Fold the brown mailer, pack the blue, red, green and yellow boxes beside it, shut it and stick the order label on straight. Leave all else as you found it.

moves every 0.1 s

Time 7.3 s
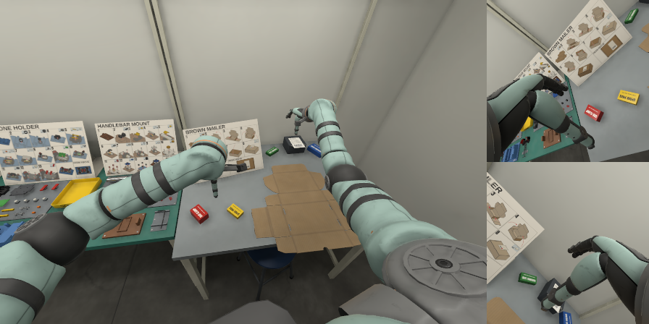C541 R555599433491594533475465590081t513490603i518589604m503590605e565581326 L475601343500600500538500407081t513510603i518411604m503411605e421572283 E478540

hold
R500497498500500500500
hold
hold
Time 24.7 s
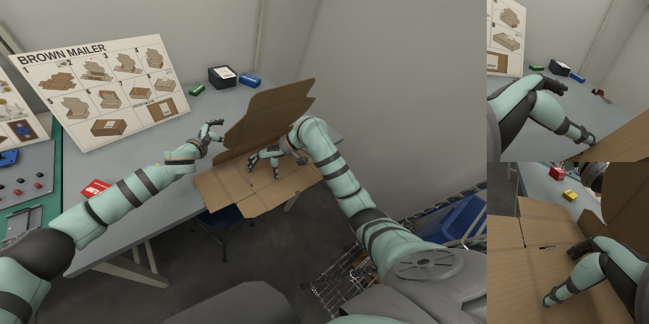C551 R525619337496597476405503532078t512494604i518585605m502584604e588604289 L494598361584530544543510410081t516509603i518411604m503410605e420588265 E478540

Rm504503503 L525517473503505494500t503506498e513532482
Rm504503503 L520519477501503497500e513526484
L515518482499501501500e509517489
Rm504504502 L513512488t498508497
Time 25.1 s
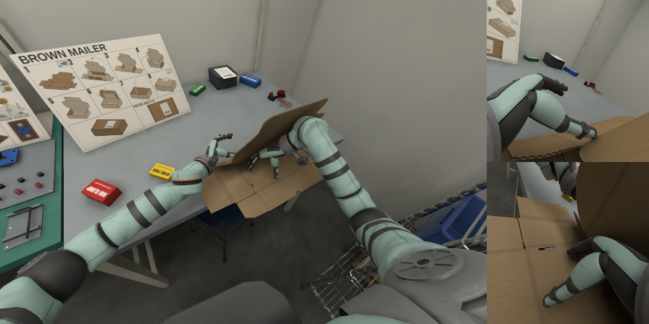C551 R525618338495597476405503532078t512494604i518585605m503582605e589605289 L500605352587527541540509409079t522503605i518411604m503410605e423597259 E478540

Rm504506502 L511506494500500502500t496512496
L510503498t492516495
Rm503507501 Lt491519493
Rm503508501 Lt490521492
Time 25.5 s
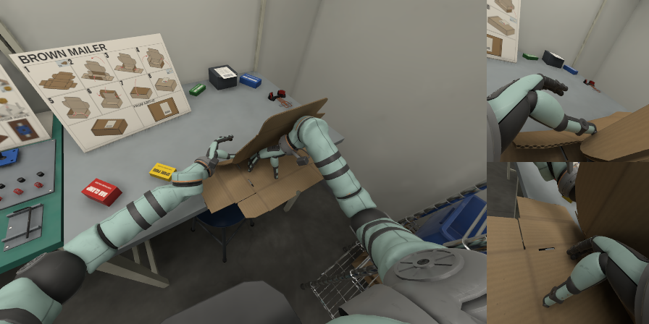C551 R525618337496597476405503532078t512494604i518585605m504583606e589605289 L501606352588528540539509408077t523500605i518411604m503410605e423598258 E478540

R501508497 Lt489523491
Rm502508501 Lt488524491
L504498502501498502500t485524490i500501500m500501500
Rm501507500 L495490509500496503500t489525489
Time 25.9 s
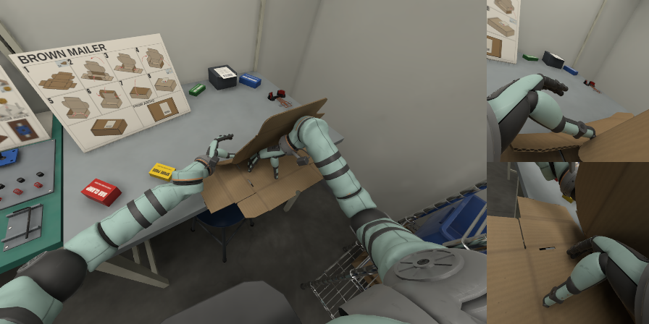C551 R525619337495597476405503532079t512494604i518585605m506585606e589605289 L501605353587528540539509408080t520503604i518411604m503411605e423597259 E478540

Rm500507500 L482484517499494505500t490522490i500502501m500503500
L469480523497492507500t497518491m500502500
Rm499504501 L462483522496490509500t500496503i500503501m500499500e483470514
Rm499503501 L460490514495489511500t501480510i500508502m500502501
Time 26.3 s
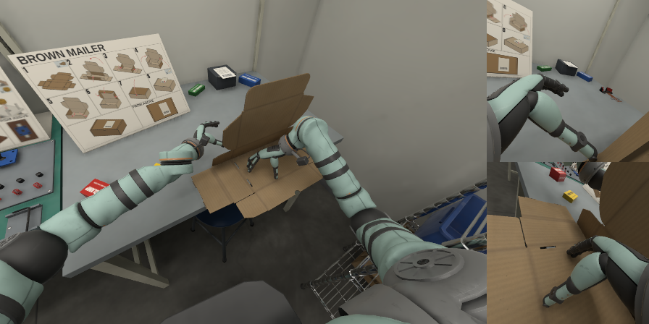C551 R525619337495597476405503531080t512494604i518585605m506587605e588605289 L486598362577540549550510414081t512518599i518415605m503412605e417587264 E478540

R498504500t500503500i500497500m498497501 L463495499496490512500t501470511i500514503m500506501
R499498504t501510502i500494501 L468497479498492513500t501462506i499521502m500512501
R499494507t501520502i500488502m497494500 L480498469500497513500t501469502i499518500m500510500e476499485
R500491509498499498500t501532499i499480501m498489500 L498499470502503514500t501471497i500517498m500510499e483495491
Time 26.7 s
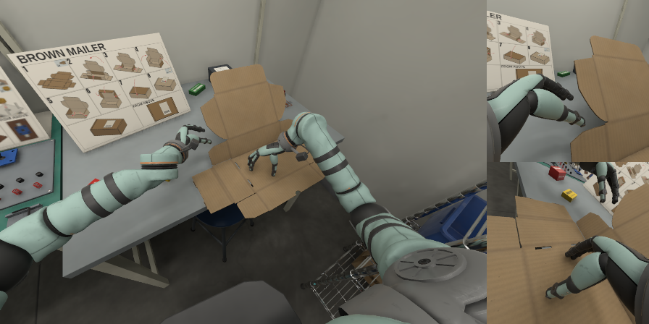C551 R525617339497597474405506530058t513508607i518575607m504582606e589603291 L476598353564555554554519418035t513478608i517437607m504424606e407585259 E478540

R502492510498499499500 L512500473503508514500t500519497i501485498m500499499e491494497
R503495511498499499500t502525493i500483497m500490499 L520501477504511514500t499508498i501496499m500508500e496493502
R503497511499498500500t499483499i501508498m500497499 L523501480504512514500t499504498i500505498m500516500e499491505
R502498512499498501500t499475501i501514499m500501500 L522501481503512513500t500499498i500506498m500510499e501489506
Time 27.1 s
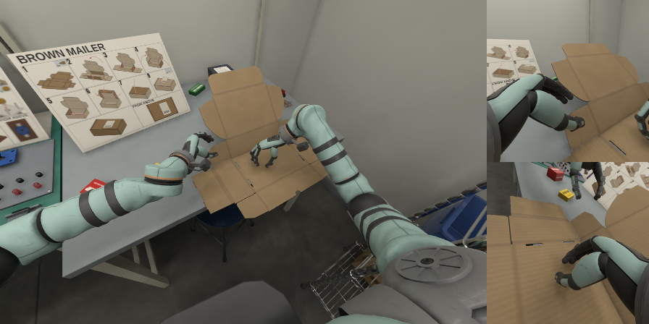C551 R526616345498596471404506527034t513522604i517565606m504572605e587599296 L484599343559565548535533412033t513482605i518438606m504436606e405582260 E478540

R502499512498498500500t499484502i500506500m500495501 L522501481503512513500t500514499i500489499m500491499e501488507
R503498511498498500500t500492500i500503500m500499501 L522501481503512513500i500485500
R503499511499498500500t500500499i500498500m500496500 L521502482503513513500t500502500i500499500m500499500
R502498512499498500500 L521501482503513513500t500501500i500500499m500501500
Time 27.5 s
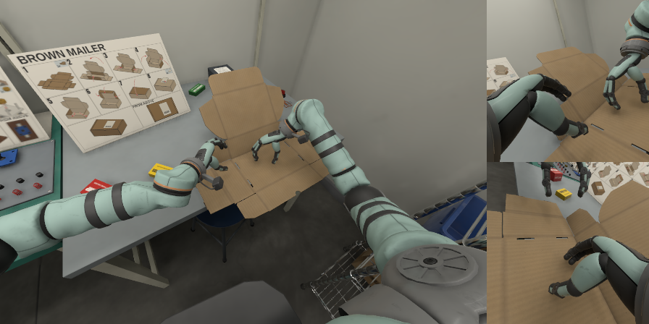C551 R527616350499595468403507524048t513510605i518570606m504569606e585596300 L493601336553574541510543410051t513493605i518429605m503429605e406577263 E478540

R502499512498499500500t500501500 L522501482503512513500t500502500i500499500m500499500
R503500511498499501500t500510499i500495499m500497499 L522501482503512513500e508483513
R503501510499499501500t500502500i500498500m500498500 L522501481503512513500t500501500i500499500m500499500e509482513
R503504508500499500500t500503500i500495500m500496500 L521501481503512514500e511483512
